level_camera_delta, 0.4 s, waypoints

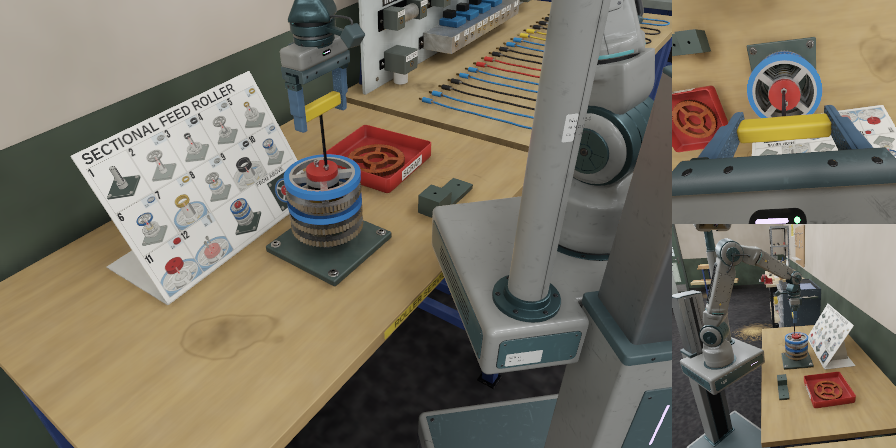R -53 394 851, 0 100 0, -65 0 -76, 89. Base. Camera 682, -4 59 80, 100 7 0

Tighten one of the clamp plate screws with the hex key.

R500507500500524500490 B500500500
